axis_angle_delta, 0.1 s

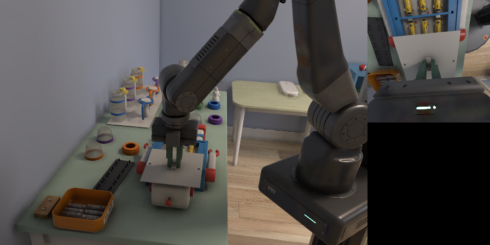R 402 -217 113, -3 -4 -100, -77 63 0, 11. Base. Camera 776 386 585, -49 -75 -45, -85 53 4

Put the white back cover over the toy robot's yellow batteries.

position: -3.3 -4.0 0.2; rotation: -0.62 0.79 -0.01 1.8; gripper: 1.0
base: 0.0 0.0 0.0
